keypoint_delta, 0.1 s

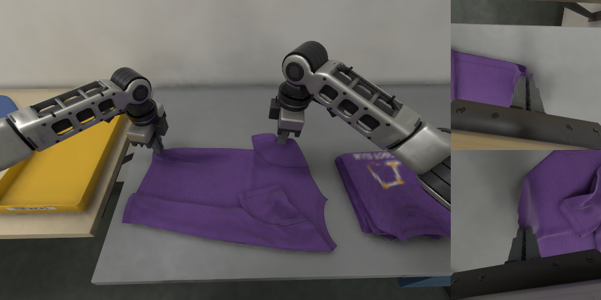R 145 397 388, 2 100 8, -18 9 -98, 3. L -189 455 408, 1 100 8, 19 -9 98, 4. Base. Head 0 49. Camera 1302, 0 75 66, 100 0 0

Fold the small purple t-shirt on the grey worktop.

R496494481501500501503500510 L498498490501500505503500514 B500500500 E499499
